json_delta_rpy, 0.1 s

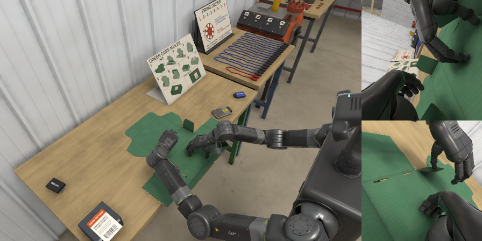R 531 -23 817, 1 0 -100, 91 42 1, 62, tips 15 8 124, 21 85 126, 4 85 125, -12 85 122, -27 85 110. L 674 42 865, 53 -30 -79, 6 95 -32, 64, tips 15 -7 125, 21 -86 125, 4 -87 125, -12 -87 122, -28 -89 109. Base. Camera 152 605 1796, 43 -56 -71, -79 -61 0

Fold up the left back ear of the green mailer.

{"right": {"position": {"x": 0.3, "y": 0.0, "z": 0.9}, "grip": 0.66}, "left": {"position": {"x": 0.0, "y": -3.1, "z": -5.7}, "rotation": {"roll": 0.1, "pitch": 0.0, "yaw": -0.2}, "grip": 0.65, "thumb": {"thumb_x": -0.5, "thumb_y": 1.9, "thumb_z": -0.3}, "index": {"index_x": 0.0, "index_y": 3.5, "index_z": 0.1}, "middle": {"middle_x": 0.0, "middle_y": 3.0, "middle_z": 0.0}, "ring": {"ring_x": 0.0, "ring_y": 3.2, "ring_z": 0.0}, "little": {"little_x": 0.1, "little_y": 2.4, "little_z": 0.4}}}
